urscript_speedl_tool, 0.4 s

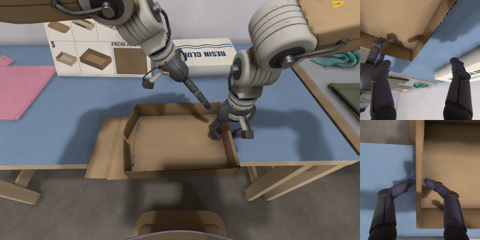R 138 406 254, 0 100 0, -100 0 -2, 24, tips 0 -22 145, 0 19 145. L 36 314 354, 47 87 18, -49 8 87, 126, tips 0 75 146, 0 -74 147. Base. Head 0 52. Camera 1234, 0 79 61, 100 0 0

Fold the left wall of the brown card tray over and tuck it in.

speedl(in_tool([0.000, 0.001, -0.056, 0.00, 0.00, 0.00]), a=5) # right
rq_move(158) # right
set_thumb([0.000, -0.019, 0.003]) # right
set_index([0.000, 0.018, 0.003]) # right
speedl(in_tool([0.115, 0.008, -0.090, 0.00, 0.13, -0.36]), a=5) # left
rq_move(0) # left
set_thumb([0.000, 0.000, 0.000]) # left
set_index([0.000, 0.000, 0.000]) # left
set_base([0.000, 0.000, 0.000])
set_head([0.00, 0.00])
